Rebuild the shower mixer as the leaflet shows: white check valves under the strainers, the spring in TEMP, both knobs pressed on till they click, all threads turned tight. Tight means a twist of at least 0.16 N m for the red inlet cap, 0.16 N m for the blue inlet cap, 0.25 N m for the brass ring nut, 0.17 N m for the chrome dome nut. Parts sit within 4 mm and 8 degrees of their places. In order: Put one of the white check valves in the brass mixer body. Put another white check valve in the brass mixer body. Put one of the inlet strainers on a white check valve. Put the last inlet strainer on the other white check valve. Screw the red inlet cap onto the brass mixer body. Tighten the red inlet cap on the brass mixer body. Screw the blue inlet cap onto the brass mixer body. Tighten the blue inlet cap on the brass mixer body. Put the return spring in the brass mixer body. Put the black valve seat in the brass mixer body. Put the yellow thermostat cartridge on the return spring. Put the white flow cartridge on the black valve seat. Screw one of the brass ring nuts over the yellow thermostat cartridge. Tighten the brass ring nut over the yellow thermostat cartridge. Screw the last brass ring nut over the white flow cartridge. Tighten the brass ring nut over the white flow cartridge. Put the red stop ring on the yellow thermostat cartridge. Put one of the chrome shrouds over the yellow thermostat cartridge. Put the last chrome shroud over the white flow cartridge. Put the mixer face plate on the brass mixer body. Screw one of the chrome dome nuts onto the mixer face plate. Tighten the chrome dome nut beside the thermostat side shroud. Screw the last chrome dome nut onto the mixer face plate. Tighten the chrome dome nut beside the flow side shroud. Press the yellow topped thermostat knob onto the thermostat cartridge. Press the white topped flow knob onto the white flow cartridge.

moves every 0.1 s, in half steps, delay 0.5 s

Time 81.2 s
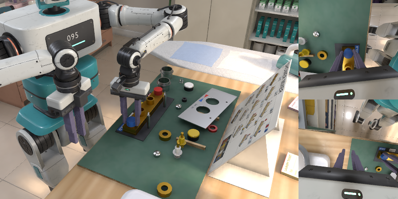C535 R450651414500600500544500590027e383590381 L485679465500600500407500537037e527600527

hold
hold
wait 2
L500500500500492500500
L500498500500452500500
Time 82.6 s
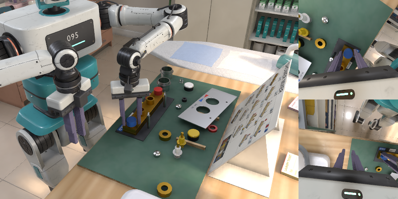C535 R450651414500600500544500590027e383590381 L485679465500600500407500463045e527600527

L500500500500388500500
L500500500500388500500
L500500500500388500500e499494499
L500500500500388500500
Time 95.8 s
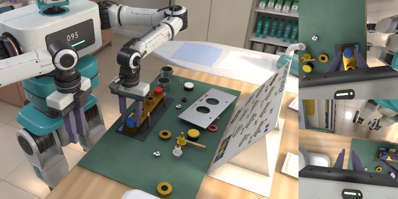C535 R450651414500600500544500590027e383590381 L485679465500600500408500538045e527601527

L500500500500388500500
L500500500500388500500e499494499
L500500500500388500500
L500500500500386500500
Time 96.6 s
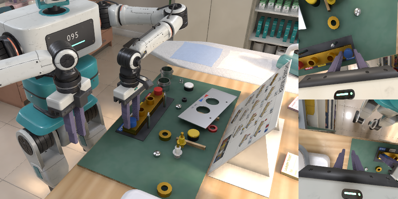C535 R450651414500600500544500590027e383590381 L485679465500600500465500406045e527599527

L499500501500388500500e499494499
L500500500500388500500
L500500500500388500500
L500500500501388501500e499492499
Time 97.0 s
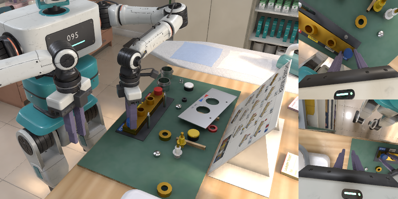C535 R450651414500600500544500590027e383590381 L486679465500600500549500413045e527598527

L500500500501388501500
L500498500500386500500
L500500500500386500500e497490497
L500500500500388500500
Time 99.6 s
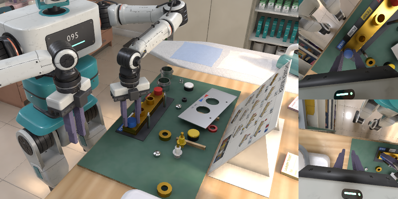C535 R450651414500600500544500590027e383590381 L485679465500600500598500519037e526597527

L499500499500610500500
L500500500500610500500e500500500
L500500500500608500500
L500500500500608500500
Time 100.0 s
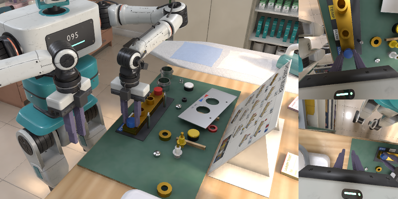C535 R450651414500600500544500590027e383590381 L485679465500600500581500441037e527598527

L500500500500608500500
L500500500500610500500e500500500
L500500500500610500500
L500500500500604500500
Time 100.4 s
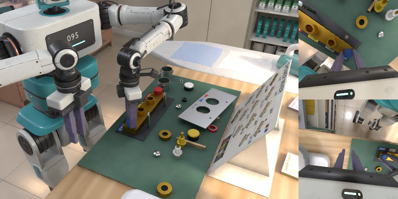C535 R450651414500600500544500590027e383590381 L486679465500600500511500401037e527599527

L500500500500580500500
L500500500500556500500
L500500500500548500500e499494499
L500500500500546500500
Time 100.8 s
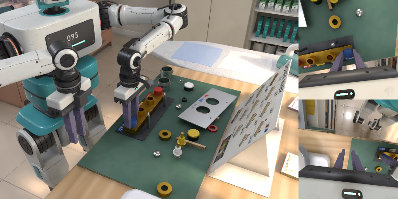C535 R450651414500600500544500590027e383590381 L485679465500600500434500425037e527600527

L500500500500544500500
L500500500500546500500
L500500500500548500500
L500500500500544500500
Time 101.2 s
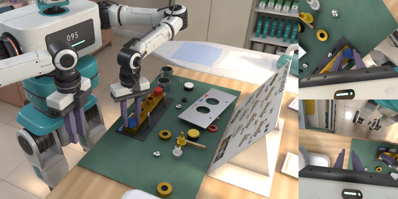C535 R450651414500600500544500590027e383590381 L486679465500600500407500463037e527600527

L500500500500528500500
L499500501500512500500
L499500501500506500500
hold
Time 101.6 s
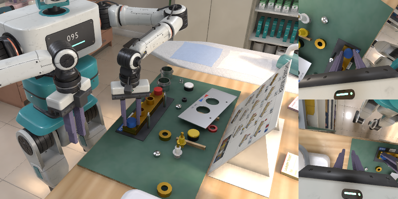C535 R450651414500600500544500590027e383590381 L485679465500600500400500493038e527601527

L500500500500504500511
hold
hold
hold
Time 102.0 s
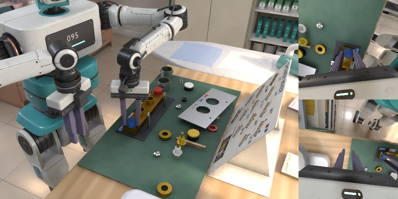C535 R450651414500600500544500590027e383590381 L485679465500600500400500504037e527601527

hold
hold
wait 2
L500476503
L503454505500494500500
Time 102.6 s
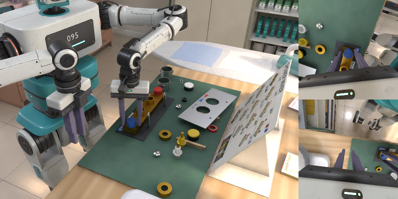C535 R450651414500600500544500590027e383590381 L485679465500600500400500506048e527601527

L517440529500472500500
L533440556500448500500e513462570
L550460579500438500500e514470598
L558486594501436501500
R500500500 L561500600501436501500
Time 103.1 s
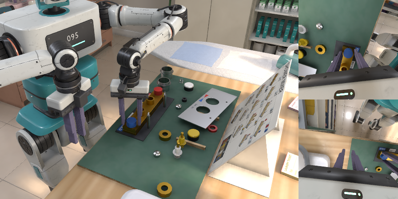C535 R450651414500600500544500590027e383590381 L486676465500600500400500506048e527598528

L562502601503436500500
L561500603503434500500
L560500601501434499500e469512625
L561502600501436499500e459516621
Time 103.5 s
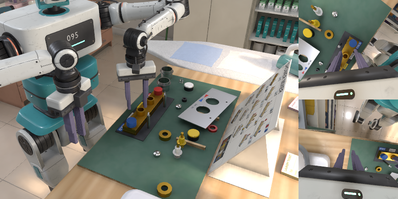C535 R450651414500600500544500590027e383590381 L494666479500600499405500468048e530593549

L561504600503436500500e451522612
L562512601503436500500
L562520598503436500500
L562524598503436500500
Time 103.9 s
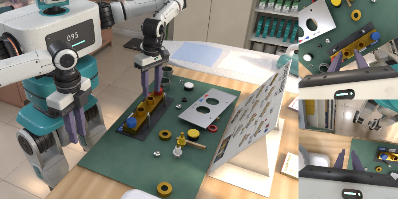C535 R450651414500600500544500590027e382590381 L507666501500600499433499426048e526597578

L561526600503436500500
L561528597501436499500
L558532592501436499500
L548538578501436499500
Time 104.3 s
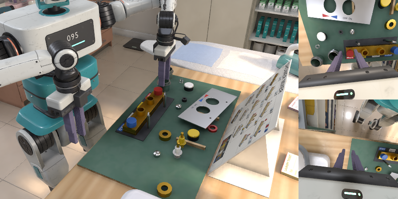C535 R450651414500600500544500590027e382590381 L520668523500600499475499403048e513603601

L536538559501440499500
L520524531501464499500
L506508508501488499500
hold
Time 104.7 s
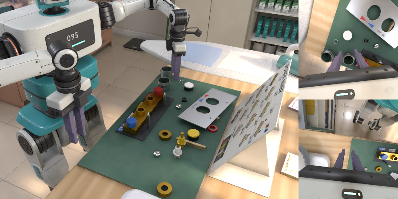C535 R450651414500600500544500590027e382590381 L533674544499600499525499403048e500609614

hold
L500512500501502501484
L500524500
L500524500
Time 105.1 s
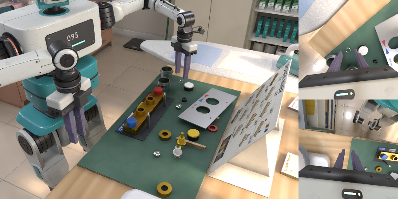C535 R450651414500600500544500590027e383590381 L540680555500600499556500417048e496610616

L501516499
L500516500
L500520500
L500514500
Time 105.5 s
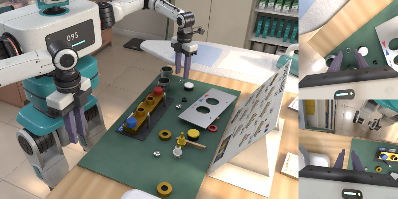C535 R450651414500600500544500590027e383590381 L540682555500600500556500417048e497609616

hold
hold
hold
hold
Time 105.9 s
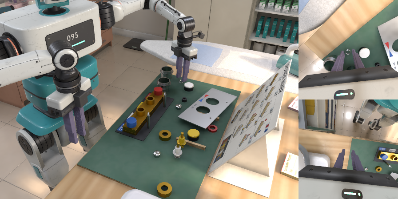C535 R450651414500600500544500590027e383590381 L540686555499600500556500417032e497609616

L500500500500500500468
hold
hold
hold
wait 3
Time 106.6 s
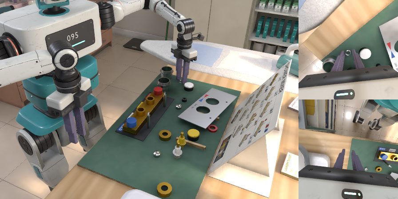C535 R450651414500600500544500590027e383590381 L540687555500600500556500417031e497609616

hold
L491472486501462499500
L480442471501424499500
L463430448500412500500
L449436428499412501500
L440458414501414501500
L435482405500416503500
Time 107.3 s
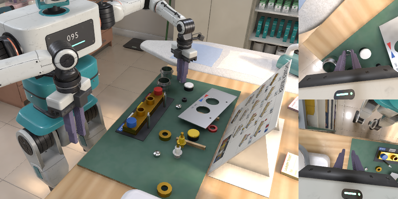C535 R450651414500600500544500590027e383590381 L539687555499600500559501419020e498609616

Re500500500 L432494402499416501500e566474432
L432496402499414501500e565464421
L432496402499414501500e564466407
L432500402499416501500e560476393
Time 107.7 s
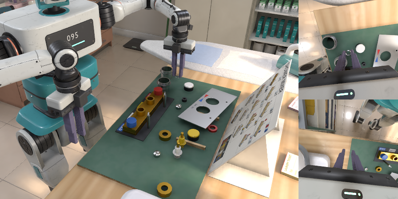C535 R450651414500600500544500590027e383590381 L531672542501600500596499473020e505607610

L438504410497414500500e548478398
L446508422497412500500e534482407
L465506450497438503500e518488441
L486504480497474503500e505494480
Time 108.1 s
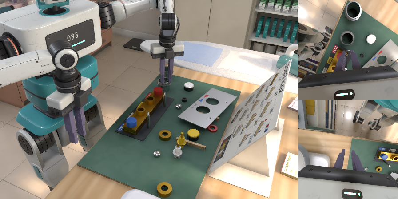C535 R450651414500600500544500590027e383590381 L516670520501600501593499536020e520601592

Le500504500
L501500501
hold
hold
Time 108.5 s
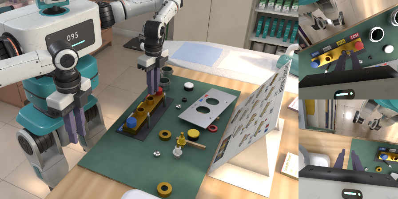C535 R449651414500600500544500590027e383590381 L503671502501600501555499583020e528596572

L500506500
L500512500
L500516500
L500518500
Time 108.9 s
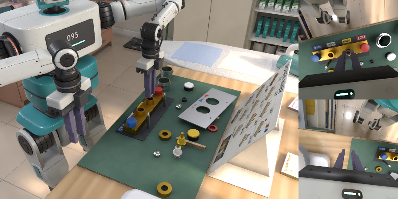C535 R450651414500600500544500590027e383590381 L503672501499600500550500587020e528597572

L500512500
hold
L500500500
hold
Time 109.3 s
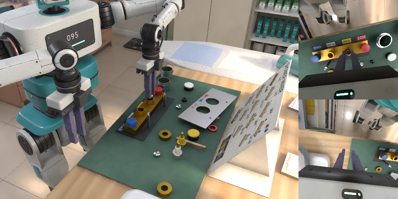C535 R450651414500600500544500590027e383590381 L503673501500600500550500587020e528598572

L500500500501500499513
hold
L500500500500500500500
hold
hold
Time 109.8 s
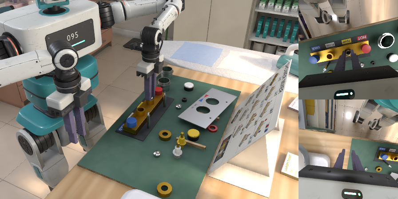C535 R450651414500600500544500590027e383590381 L503675501500600500550500586020e528599572

hold
L510472504500498500500
L526448510500496500500
L555454522500496500500
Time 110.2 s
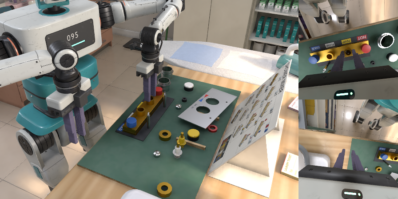C535 R450651414500600500544500590027e383590381 L503675501500600500550500586033e528598571

L583474533500496500500
L597496538500496500500
L598514537500496500500e483510541
L587544535501496499500
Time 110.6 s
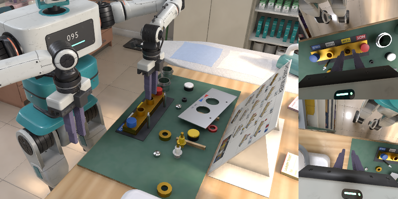C535 R450651414500600500544500590027e383590381 L505670502500600500549500587033e527597574

L574570528501496499500
L559572523501496499500
L545558519
L526532510500498497500
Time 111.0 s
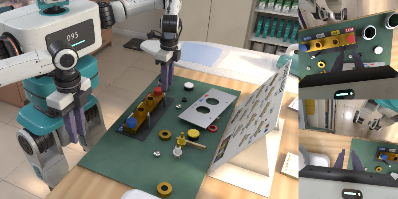C535 R450651414500600500544500590027e383590380 L525668510499600500546501589033e523599585

L509512502
hold
hold
hold
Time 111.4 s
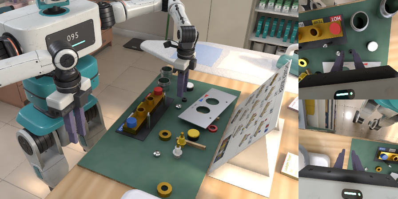C535 R450651414500600500544500590027e383590381 L538682515499600500544500590033e522604588

hold
L500506500
L501516499
L503520500
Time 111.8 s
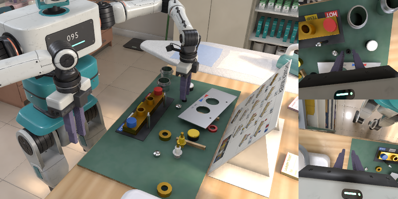C535 R450651414500600500544500590027e383590381 L539683516500600500543500590033e522604588

L500518500
L500510500
hold
hold
hold
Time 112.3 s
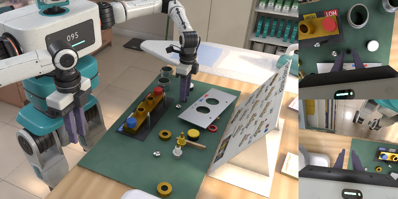C535 R450651414500600500544500590027e383590381 L540685516500600500543500590033e522604588

L500500500500500500467
hold
hold
hold
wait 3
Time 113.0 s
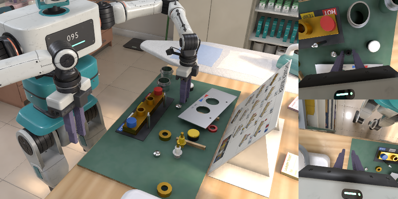C535 R450651414500600500544500590027e383590381 L540687516500600500543500590033e523605587

hold
L488470492
L475440483
L459420471e505470488
L445414459e510464477
L432430450e516470458
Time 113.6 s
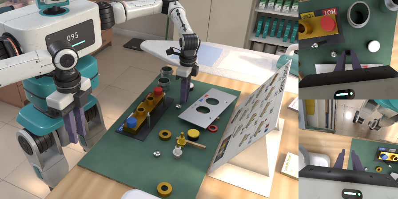C535 R450651414500600500544500590027e383590381 L540687516500600500543500590020e523605587

L422452444e519474445
L411478437e522476431
L405498432e521478419
L404518430e519488407
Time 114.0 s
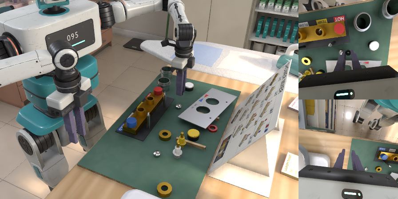C535 R450651414500600500544500590027e383590381 L531671510501600500543500590020e524599584

L408530434e514496406
L420532442e508504410
L436526454e503502430
L464514474
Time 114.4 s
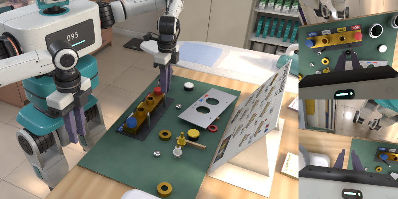C535 R450651414500600500544500590027e383590381 L513665496501600501543499590020e528594569

hold
L500502500
L501500501499500501500
L500500500
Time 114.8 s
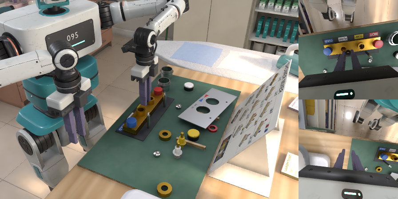C535 R450651414500600500544500590027e383590381 L495671483501600501543499590020e530593549

hold
L500508500
L501514499
L501518499
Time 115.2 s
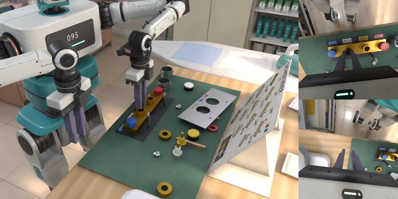C535 R450651414500600500544500590027e383590381 L494672483500600500543500590020e530594548

L500516500
L500510500
hold
hold
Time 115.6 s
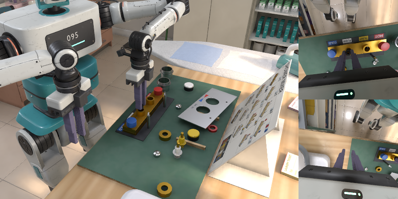C535 R450651414500600500544500590027e383590381 L494673482500600500543500590020e530595547

hold
L500500500500500500512
hold
hold
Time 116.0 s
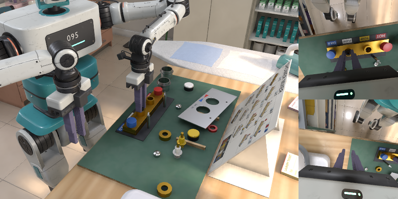C535 R450651414500600500544500590027e383590381 L494676482500600500543500590020e530596547

hold
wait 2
L509468492500516500500
L523442477500532500500
L545452452500536500500
